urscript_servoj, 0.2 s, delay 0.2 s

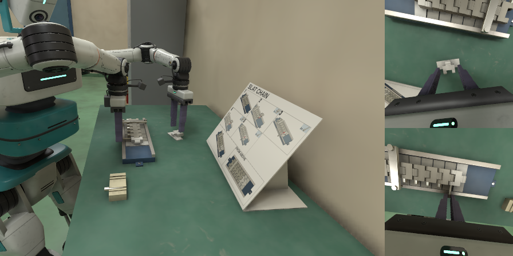R joints 109 -5 -101 98 -73 76 -111, 310 98 40, 0 0 -100, 52 -86 0, 10. L joints 104 54 -103 98 -82 88 -88, 476 288 47, 0 0 -100, -76 65 0, 56. Torso joints 348. Base. Camera 743 -598 418, -20 91 -37, 96 25 9
servoj([1.8972, -0.0937, -1.7552, 1.7184, -1.2707, 1.3236, -1.9397]) # right
rq_move(234) # right
servoj([1.8171, 0.9341, -1.7974, 1.7078, -1.4273, 1.5276, -1.5288]) # left
rq_move(143) # left
set_torso([0.348])
set_base([0.000, 0.000, 0.0000])

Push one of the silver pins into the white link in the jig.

servoj([1.8883, -0.1083, -1.7569, 1.6726, -1.2704, 1.3325, -1.9694]) # right
rq_move(255) # right
servoj([1.7967, 0.9347, -1.8036, 1.7104, -1.4425, 1.5053, -1.5271]) # left
set_base([0.000, 0.000, 0.0004])
